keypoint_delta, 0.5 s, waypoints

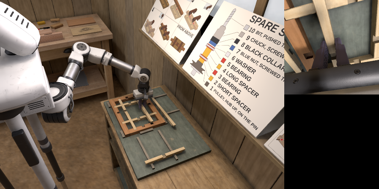R -3 921 1023, -6 100 -4, -92 -7 -39, 16. Base. Camera 1770, 0 63 78, 100 0 0

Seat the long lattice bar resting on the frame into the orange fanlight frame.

R500513499486498495515500507 B500500500
